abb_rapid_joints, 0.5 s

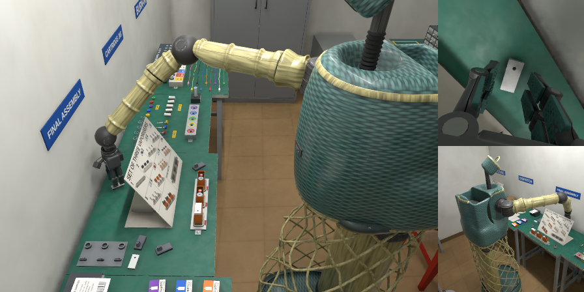R joints 96 33 36 68 -59 -47 -10, 868 -391 51, 0 1 -100, 49 -87 -1, 46. Torso joints 813. Base. Camera 536 809 1104, -9 -79 -60, -99 11 0
MoveAbsJ [96.1,33.0,35.6,68.2,-58.8,-46.7,-9.6], vmax, fine, tool0;
g_MoveTo 45.6;
Set_torso [812.7];
Set_base [0.0,0.0,0.0];

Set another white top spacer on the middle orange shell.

MoveAbsJ [95.4,32.9,35.4,67.7,-58.7,-46.1,-9.8], vmax, fine, tool0;
Set_base [0.1,0.0,0.0];
